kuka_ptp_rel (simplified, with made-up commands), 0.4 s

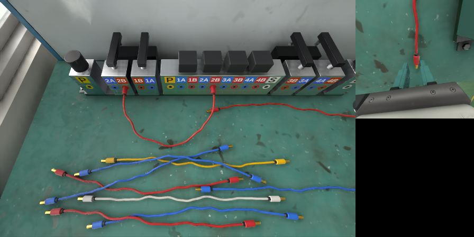R joints 27 70 78 41 -71 -75 22, 723 -535 52, 0 -14 -99, 100 1 0, 30. Torso joints 588. Base. Head 0 67. Camera 500 195 543, 39 0 -92, 0 -100 0

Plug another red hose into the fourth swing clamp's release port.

PTP_REL {A1 1.33, A2 -0.86, A3 -0.72, A4 -4.12, A5 -0.65, A6 1.21, A7 9.24}
